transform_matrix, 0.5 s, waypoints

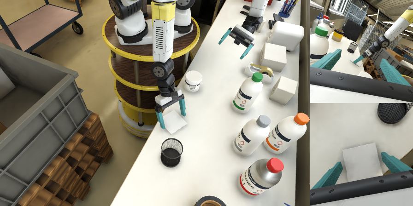R 585 -87 26, 36 10 -93, 28 -96 0, 110. L 422 260 222, 55 -83 -7, -79 -55 27, 110. Camera 1025 -338 773, -58 21 -78, 33 94 1
right matrix: 0.892 0.278 0.357 0.585 0.258 -0.961 0.104 -0.087 0.372 -0.001 -0.928 0.026; gripper: 0.110
left matrix: 0.260 -0.792 0.552 0.422 0.091 -0.549 -0.831 0.260 0.961 0.267 -0.071 0.222; gripper: 0.110

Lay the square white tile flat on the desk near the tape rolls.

right matrix: 0.891 0.279 0.359 0.585 0.258 -0.960 0.106 -0.087 0.375 -0.002 -0.927 0.017; gripper: 0.070
left matrix: 0.259 -0.793 0.552 0.422 0.090 -0.549 -0.831 0.260 0.962 0.265 -0.071 0.222
